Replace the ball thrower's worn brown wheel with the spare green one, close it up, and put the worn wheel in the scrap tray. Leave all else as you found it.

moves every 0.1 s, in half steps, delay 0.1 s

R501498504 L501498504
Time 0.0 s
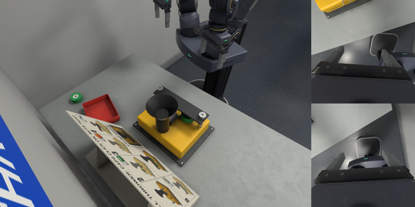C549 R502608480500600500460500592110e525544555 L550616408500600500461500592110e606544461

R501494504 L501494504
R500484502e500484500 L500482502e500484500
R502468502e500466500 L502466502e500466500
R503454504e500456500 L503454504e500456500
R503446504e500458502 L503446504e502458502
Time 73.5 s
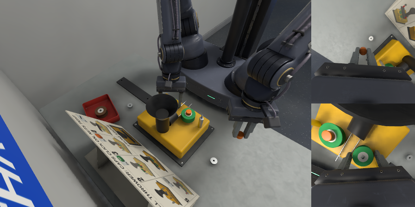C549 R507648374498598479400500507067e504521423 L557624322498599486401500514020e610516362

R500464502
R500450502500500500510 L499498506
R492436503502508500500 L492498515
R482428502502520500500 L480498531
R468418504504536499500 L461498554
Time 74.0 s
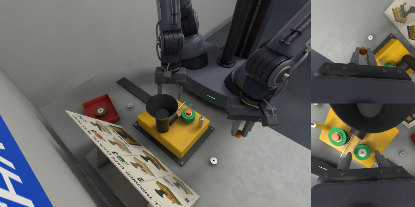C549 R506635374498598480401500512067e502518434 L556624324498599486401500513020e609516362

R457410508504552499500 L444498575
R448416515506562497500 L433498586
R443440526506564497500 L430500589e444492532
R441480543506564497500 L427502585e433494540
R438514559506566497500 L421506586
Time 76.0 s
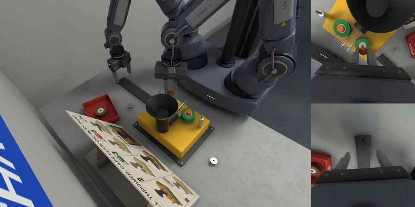C549 R448657433500600500567500574077e480527444 L507630374498599486401500514020e566519386

hold
hold
R504498499500500502500
hold
hold
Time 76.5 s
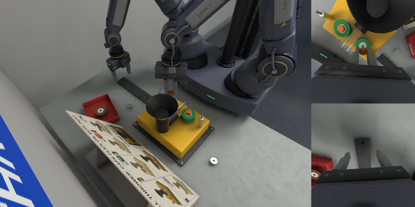C549 R447658434500600500569500572077e479528444 L507630374498599486401500514020e566519386

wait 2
L504498497
R504498497
hold
R504498499 L504500499
hold
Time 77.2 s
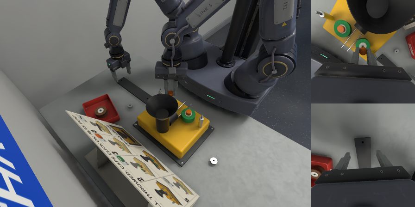C549 R447657434500600500569500572077e479528443 L507630374498599486401500514020e566519386

hold
R502504500 L504504499
R504512499 L504510499
R504524499 L502518500
R504532499 L502524500
R504538499 L502528500
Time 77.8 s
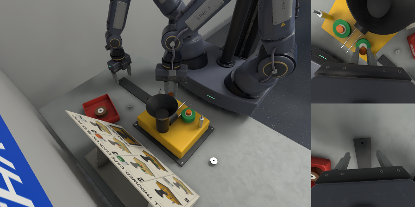C549 R447661433500600500569500572077e477530442 L507633374498599486401500514020e565520386

R502534500498502500460 L502528500
R502526500500502500460 L504528499
R502514500500500500460 L504524501
L504520501
R504500499500500500460 L504516499
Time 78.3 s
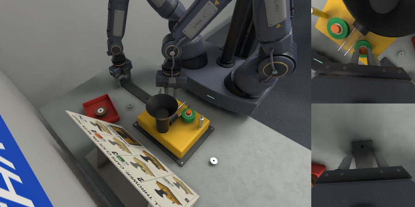C549 R447669433500600500569500572057e471535440 L507641374498599486401500514020e560523387

R504498499500500500490 L502512500
R502498500500500500490
R500498500500500500490
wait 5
L504504499
L504498499
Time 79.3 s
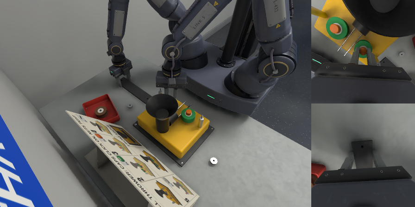C549 R447669433500600500569500572053e470535440 L507641374498599486401500514020e559523387

L504496499
hold
hold
L502496500500500500515
hold
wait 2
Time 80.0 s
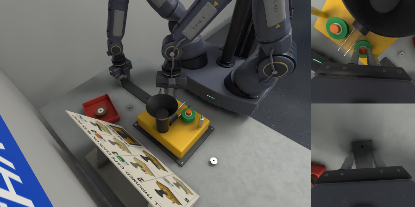C549 R447669433500600500569500572053e471535440 L507641374498599486401500514020e559523387

L504498499
hold
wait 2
R506488499 L502490502
R508472497 L506478499500498502508
R515446490 L517462492500492502500
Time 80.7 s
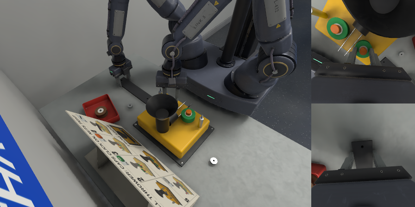C549 R448668433500600500569500572053e471535440 L507640374499599486401500514035e560523387

R522424483 L534456481502484500500
R531406477 L558456468504468499500
R537398473 L578464455504456499500
R540398470 L585472446504448501500
R540400468500500500500 L586476437504446501500
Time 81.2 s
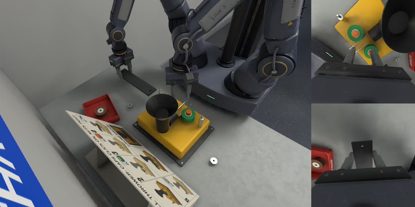C549 R454647428500600500569500572053e490521446 L519630367501599489400500491043e574517383

R543410462 L578486424504444501500
R550426453 L567500414504444501500
R560456439 L551522414504444501500
R571480428 L539542418504444501500
R580492420 L531564419502444502500
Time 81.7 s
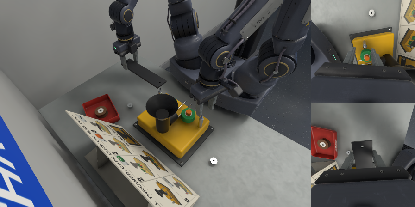C549 R466627417499600500569500572053e504517462 L537628347503600495418499443043e585514374

R581498418 L526576424503444504500
R581500418 L522582428503446506500
R583498418 L521584430501446506500
R580498420 L517574437501452504500
R578498422498498498500 L517564447501458504500
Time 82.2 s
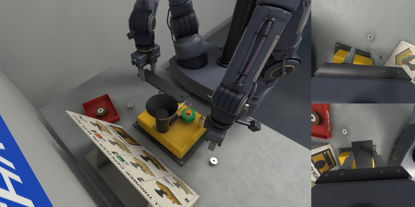C549 R487626395499600500569500572053e507515450 L543649326502600499457500410043e566523359

R566498436 L510538468499474504500
R550498453 L505512489498490502500
R529498476
hold
hold
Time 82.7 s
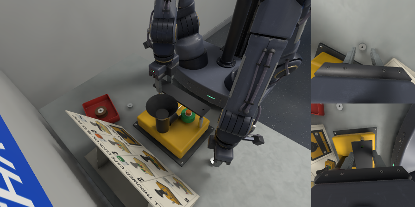C549 R502626380500600500569500573053e512515438 L546658319500600500476500403043e561529350

hold
L500498502
hold
L499498504
R498500502
hold
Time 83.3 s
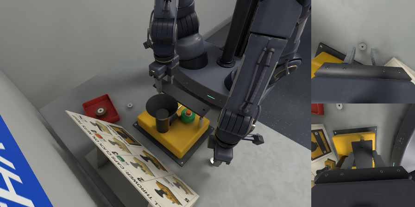C549 R502626380500600500569500573053e512515438 L545658319500600500476500403043e561529350

L500498502
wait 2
R502500502
R502504502
R502510502
R500514502
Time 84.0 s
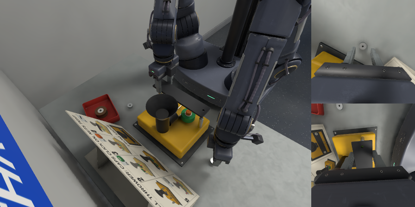C549 R501627380500600500569500573053e512516437 L545658319500600500476500403043e561529350

R500518502
R502520502
R502522502
R500522502
R500520502
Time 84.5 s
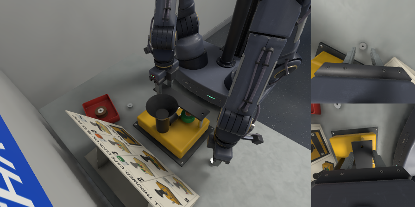C549 R502632380500600500569500573053e512517433 L545658319500600500476500403043e561529350

R502518502
R502512502
R500508502
hold
hold
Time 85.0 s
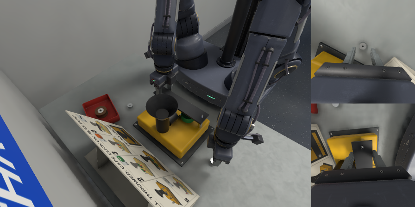C549 R502637380500600500569500573053e512518429 L545658319500600500476500403043e561529350

R500502502500500500515
hold
hold
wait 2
R502498502
hold
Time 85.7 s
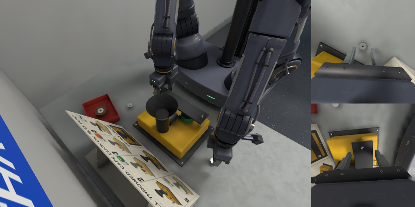C549 R501637380500600500569500573068e512518428 L545658319500600500476500403043e561529350

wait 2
R500492502
R500484502
R502474502
R500468502500498500476
R491466505500486500500
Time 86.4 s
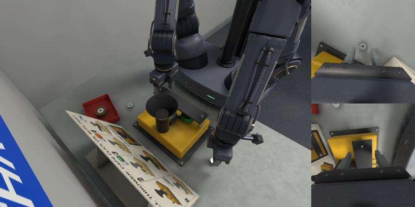C549 R502634380500600500569500573068e512517431 L545658319500600500476500403043e561529350

R479472509500468500500
R460484516500442500500
R444494520500418500500
R437502523500406500500
R433506524500398500500
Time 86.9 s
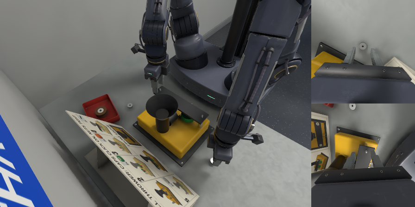C549 R494628382500600500535500594044e506517439 L545658319500600500476500403043e561529350

R437512525500398500500
R437520525500396502500
R441528522500394502500
R446536520500396500500
R452546515500396500500
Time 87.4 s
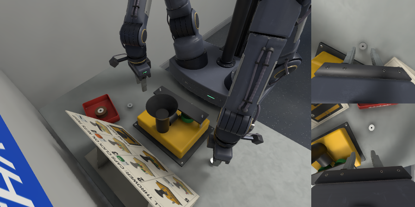C549 R476633389500600500444500583044e495520441 L545658319500600500476500403043e561529350

R459554510500396500500
R464560505500394500500
R468560502498398500500
R468562502498400500500
R470554502498410502500
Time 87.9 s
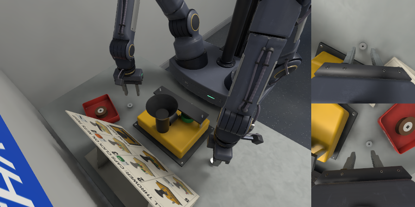C549 R465648391501600500400501501044e481528436 L545658319500600500476500403043e561529350

R478540501500432502500
R488526502500454502500
R496510501500478500500
hold
hold
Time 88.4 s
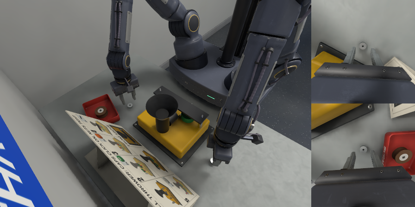C549 R459658391500600501414501448044e472535434 L545658319500600500476500403043e561529351

hold
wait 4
R502504502 L502504502
R502512502 L502512502
R502522500 L502522502
R502530498 L502530502
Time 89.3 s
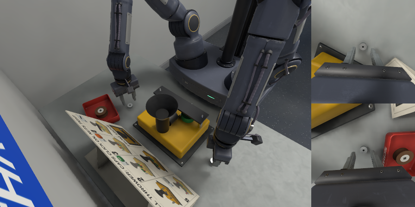C549 R460660391500600501414501448044e472536433 L545659319500600500476500403043e560529350

R502536500 L502536502
R502534502498500502460 L502534502500500500460
R502524502498500502460 L502524502500500500460
R502512502500500500460 L502514502500500500460
R500504502 L500506502500500500462
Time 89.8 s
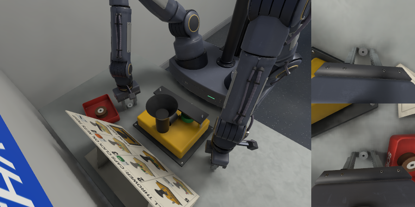C549 R460668390500600500414500448044e469540428 L545668319500600500476500403031e556535344

R500500502500500500460
hold
hold
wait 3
R504490499500496500500 L500490502
R508476499500488500500 L501474506
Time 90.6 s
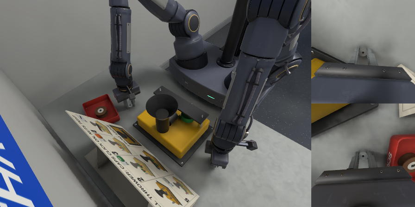C549 R460668391500600500415500448023e469541428 L545668319500600500476500403023e556535344

R518454498500468500500 L499448518500502500500
R528434496500444500500 L496426531
R539422492500422500500 L494410541500502500500
R549418489500406500500 L491402548500502500500
R551416489500400500500 L489400552500504500500
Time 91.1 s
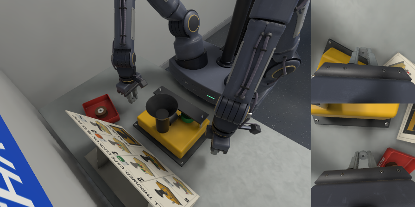C549 R466653389500600500449500414023e473534436 L544650326500600500475500403023e563525357

R551416489500398500500 L487402554
R555418490500396500500 L482404557
R560422494500396498500 L476412560502502498500e572478551
R568426495500396498500 L472426560500504498500e558486538
R572434494500398500500 L471444555e536492529
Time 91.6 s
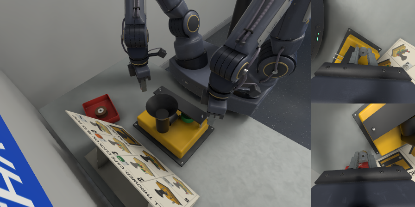C549 R481631386500600499541499409023e480527449 L538626342500600500472500404023e582515377

R570448492500408500500 L479468537500502500500e515496518
R565458491502416500500 L487482520e505500509
R548474493502442500500
R528486496500468498500 L500498502
hold
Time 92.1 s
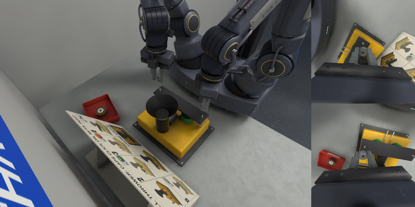C549 R496620384500600500590500457023e484524452 L535619348500600500471500404023e588514382

R504498501500498500500
hold
L502498502
R502502502 L502500502
R502508502 L502506502
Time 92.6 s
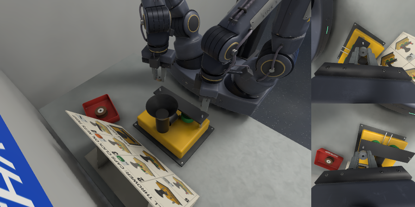C549 R497620384500600500591500460023e484524452 L534619348500600500471500404023e588514382

R502516500 L502516502
R502528500 L502530502
R502538502 L502540500
R502540502 L504540501
R502534502 L504534501
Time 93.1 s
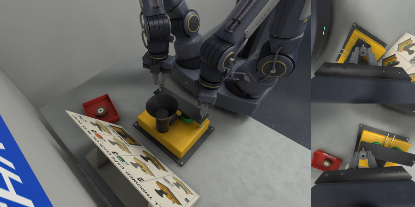C549 R497627384500600500591500459023e482526449 L534627348500600500471500404023e582515382

R502528502 L502528502
R502522502 L502522500
R502514502 L502514502
R502508500 L502508502
R502504502
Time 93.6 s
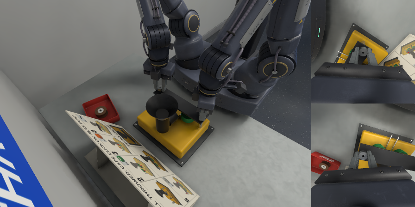C549 R497633384500600500591500459023e479528445 L535633348500600500471500404023e576516380

hold
hold
R502504502500546500500 L502502502500546500500
R502504502500592500500 L502502502500592500500
R502504502500612500500 L502502502500612500500
R502504502500612500500 L502502502500612500500
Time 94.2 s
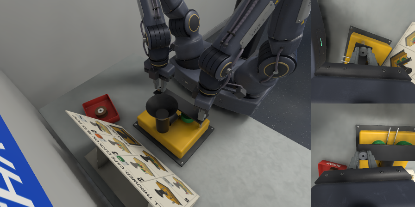C549 R497633384500600500574500432023e481527444 L535633348500600500442500419023e578516376

R502504502500616500500 L502502502500616500500
R502502502500614500500 L503502504500614500500
R502502502500614500500 L503502504500614500500
R502502502500616500500 L503502504500616500500
R502502502500614500500 L503502504500614500500
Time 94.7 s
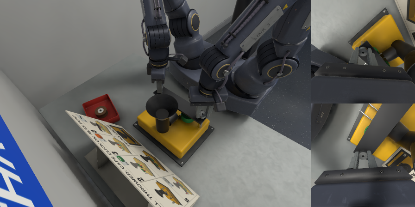C549 R497633384500600500478500402023e487523443 L534633348500600500400500510023e584516366

R502502502500614500500 L503502504500614500500
R502502502500616500500 L505502503500616500500
R502502502500614500500 L504502501500614500500
R502502502500614500500 L504502501500614500500
R502502502500614500500 L504500501500614500500
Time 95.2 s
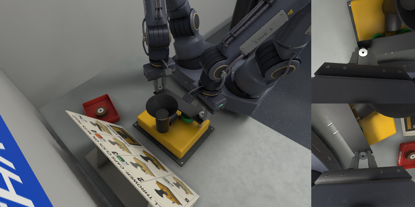C549 R497633384500600500405500470023e492521441 L534633348500600500458500591023e587517359

R502502502500616500500 L504500501500616500500
R503502504500616500500 L504500501500616500500
R503502504500614500500 L504500501500612500500
R503502504500614500500 L504500501498614500500
R502502502500614500500 L504500501498614500500
